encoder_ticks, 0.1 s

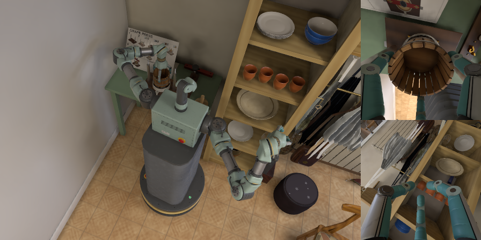R joints 97 140 -26 120 155 -115 -48, 86 -540 511, 78 -27 -56, 26 96 -11, 30, tips 0 -23 147, 20 11 147, -20 11 147. L joints 99 62 -104 110 -118 100 -28, 445 342 159, 0 0 -100, 71 -70 0, 118, tips 0 68 147, 58 -34 148, -58 -34 147. Torso joints 337. Base. Camera -810 -315 1713, 51 19 -84, 43 -90 6
3149,3639,1750,3413,3816,745,1502,30,0,-23,147,20,11,147,-20,11,147,3180,2755,867,3303,701,3188,1730,118,0,68,147,58,-34,148,-58,-34,147,337,0,0,2048

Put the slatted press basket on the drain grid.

3150,3639,1750,3414,3816,745,1502,30,0,-23,147,20,12,147,-20,12,147,3172,2756,867,3303,699,3181,1732,103,0,55,148,40,-24,148,-39,-23,148,337,0,0,2048
